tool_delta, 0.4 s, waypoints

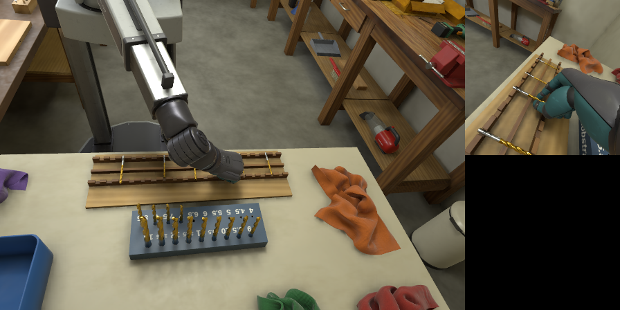R 71 640 485, -5 96 28, 99 0 16, 0, tips 20 41 122, 20 59 122, 6 29 74, -9 26 81, -17 28 71. Base. Camera 1468, 11 75 65, 99 -15 0

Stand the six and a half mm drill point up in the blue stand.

R501500498500501500500t501505498i501495499m500500500r500500500l500500500 B499501500
